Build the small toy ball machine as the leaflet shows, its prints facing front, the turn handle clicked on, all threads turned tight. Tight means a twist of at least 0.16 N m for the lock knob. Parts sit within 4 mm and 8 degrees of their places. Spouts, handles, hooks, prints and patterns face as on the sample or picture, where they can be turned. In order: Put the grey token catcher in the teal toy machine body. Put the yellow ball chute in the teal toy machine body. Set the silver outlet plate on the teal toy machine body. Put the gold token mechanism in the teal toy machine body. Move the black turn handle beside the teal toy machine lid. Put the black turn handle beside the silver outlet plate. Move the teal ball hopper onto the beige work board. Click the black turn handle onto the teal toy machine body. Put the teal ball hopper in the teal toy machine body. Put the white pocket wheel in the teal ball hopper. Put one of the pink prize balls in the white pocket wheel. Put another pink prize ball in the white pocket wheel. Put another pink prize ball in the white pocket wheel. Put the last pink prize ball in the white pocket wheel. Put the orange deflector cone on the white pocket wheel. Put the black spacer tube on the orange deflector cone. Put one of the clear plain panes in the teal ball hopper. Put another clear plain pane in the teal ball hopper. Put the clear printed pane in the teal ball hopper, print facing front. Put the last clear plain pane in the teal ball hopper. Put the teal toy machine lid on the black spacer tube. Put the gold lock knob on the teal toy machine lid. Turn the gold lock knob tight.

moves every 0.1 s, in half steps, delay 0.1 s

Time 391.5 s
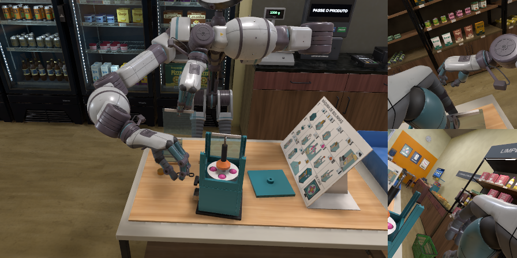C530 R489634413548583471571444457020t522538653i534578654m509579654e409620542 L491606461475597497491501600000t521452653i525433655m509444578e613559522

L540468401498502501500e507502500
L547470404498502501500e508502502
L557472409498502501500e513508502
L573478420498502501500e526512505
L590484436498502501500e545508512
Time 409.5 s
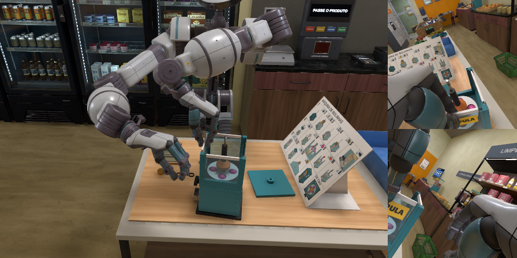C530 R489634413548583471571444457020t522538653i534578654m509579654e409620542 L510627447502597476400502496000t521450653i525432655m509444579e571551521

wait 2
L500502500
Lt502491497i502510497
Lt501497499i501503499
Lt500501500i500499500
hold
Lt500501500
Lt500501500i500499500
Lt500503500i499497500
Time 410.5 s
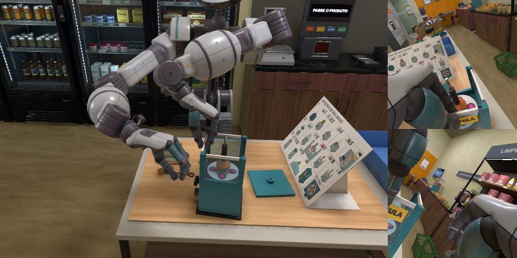C530 R489634413548583471571444457020t522538653i534578654m509579654e409620542 L510628447502597476400501496000t521452653i525430655m509444579e571551521

Lt500506500i499494500m500501503
Lt500506500m500501504
Lt500504500i500497500m500501509
Lm500501505
Lm500500503
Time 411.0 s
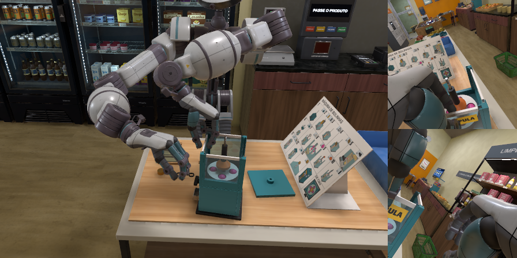C530 R489634413548583471571444457020t522538653i534578654m509579654e409620542 L510629447502597476400501496003t521459653i524425655m509445585e571552521

Lm500501505
hold
hold
L500492500m500499503
L500482500
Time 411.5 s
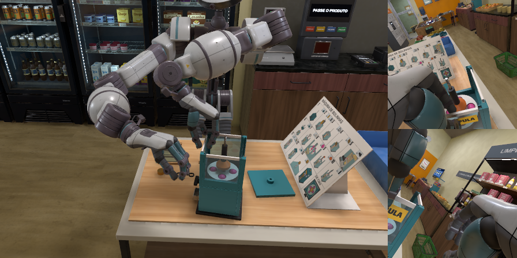C530 R489634413548583471571444457020t522538653i534578654m509579654e409620542 L510628447502597476400501496003t521459653i524425655m509446591e571551521

L500470500e497480507
L500468500
L500476500
hold
hold
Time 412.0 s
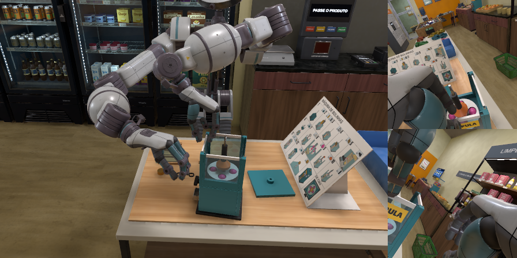C530 R489634413548583471571444457020t522538653i534578654m509579654e409620542 L510622447502597476400501496003t521459653i524425655m509445593e571548522

hold
hold
L495488503500506500500t500502500i499498500
L485478507500516500500
L471478513500524500500
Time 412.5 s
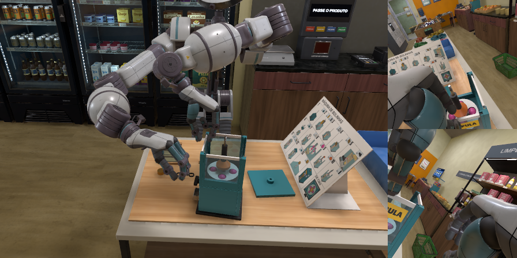C530 R489634413548583471571444457020t522538653i534578654m509579654e409620542 L509621447502597476400501499004t521460653i524424655m509445593e571547522

L454490521500530500500
L444502527498534501500e492482507
L443514533498536501500e495482508
L451524539500536500500
L460530546500538500500
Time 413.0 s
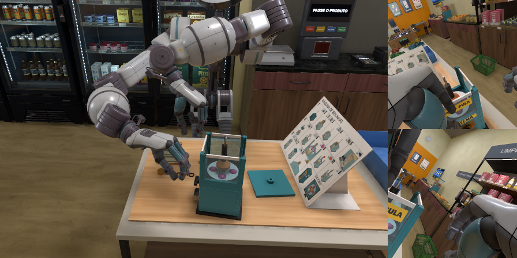C530 R489634413548583471571444457020t522538653i534578654m509579654e409620542 L497621453495597476404502527006t521461653i523423655m509445593e571543524

L467532550498538501500
L469536554498538501500
L471538553501536502500
L471538553503536501500e521500499
L474538553501538502500e514496501
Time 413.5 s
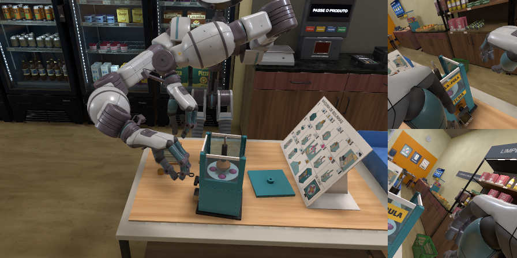C530 R489634413548583471571444457020t522538653i534578654m509579654e409620542 L488630466487597478418502557006t521461653i523423655m509445593e575542524

L474538553500538500500
L477538554500538500500
L477542554501536502500
L478540553501536502500e516512495
L478540553501538502500e514510496
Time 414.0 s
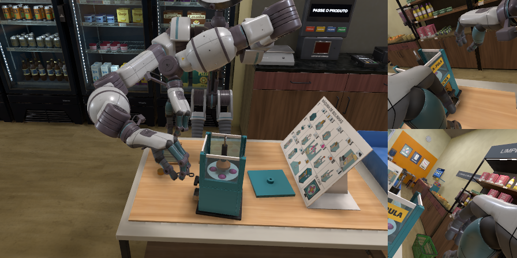C530 R489634413548583471571444457020t522538653i534578654m509579654e409620542 L480641482481597484444503583006t521461653i523423655m509445593e579544523

L478540553501538502500e516520492
L478540553501536502500e531550481
L481538549501534502500e526554482
L484534543501532502500e517534490
L486526534501526502500
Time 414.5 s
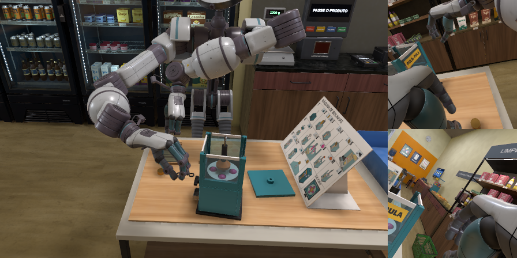C530 R489634413547583471571444457020t522538653i534578654m509579654e409620542 L475651495477597491473502596006t521461653i523423655m509445593e584552520

L487520529501520502500
L493512516
L499504505
L502500499500500500500
hold
L500500500
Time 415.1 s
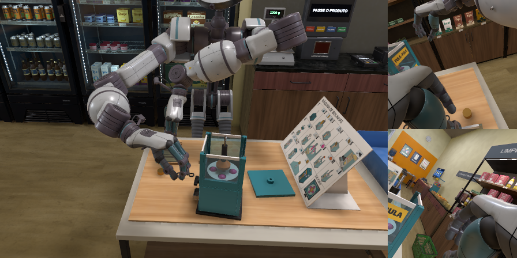C530 R489634413548583471571444457020t522538653i534578654m509579654e409620542 L473654499476597493482502598006t521461653i523423655m509445593e585554520

hold
L502510503
L506526506
L510542508
L508550505e508558486
L504548502e510568485
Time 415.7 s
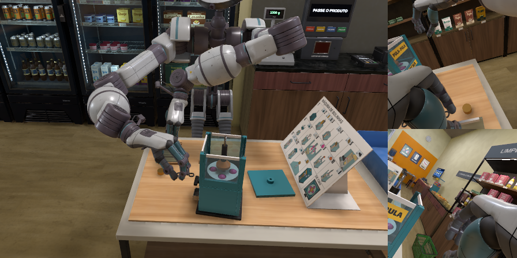C530 R489634413548583471571444457020t522538653i534578654m509579654e409620542 L474660500476597493482502598006t521461653i523423655m509445593e585557519

L502538499
L499520498
hold
hold
hold
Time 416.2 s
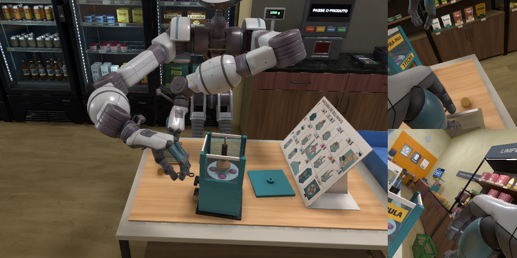C530 R489634413548583471571444457020t522538653i534578654m509579654e409620542 L475667500476597494482502598006t521461653i523423655m509445593e586567516

hold
Lt500496500i500503500
Lt500495500i500505500
Lt500495500i501505500
Lt500496500i501505500
Lt500496500i501505500
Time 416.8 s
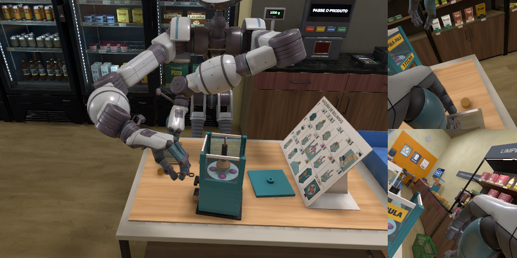C530 R489634413548583471571444457020t522538653i534578654m509579654e409620542 L475667500476597493482502598000t521456653i524428655m509445593e586567516

Lt500496500i500505500
Lt500496500i500505500
Lt500500499i500502500
Lt500495498i501506498m500500498
Lt501490496i502511495m500501496
